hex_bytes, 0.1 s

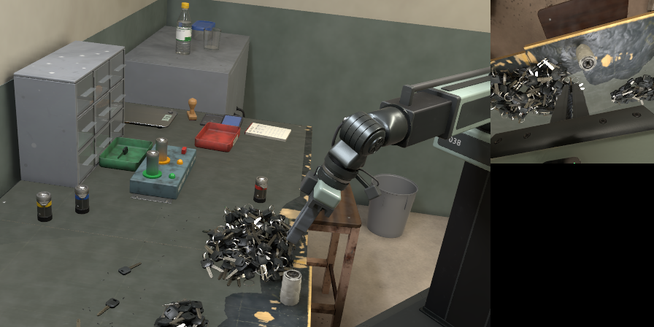R 159 607 1009, -37 93 5, -13 0 -99, 5. Camera 1520, 4 41 91, 100 -9 0

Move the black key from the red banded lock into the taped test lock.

8278947F77FF80B7F4FFF
